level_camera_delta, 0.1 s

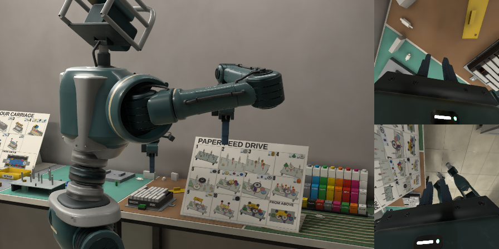R 123 294 1461, -1 100 -1, -6 -1 -100, 19. L -143 525 1974, -1 100 9, 8 9 -99, 30. Base. Camera 1408, 0 17 99, 100 -1 0

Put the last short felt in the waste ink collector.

R500500500 L489500556503530500500 B500500500
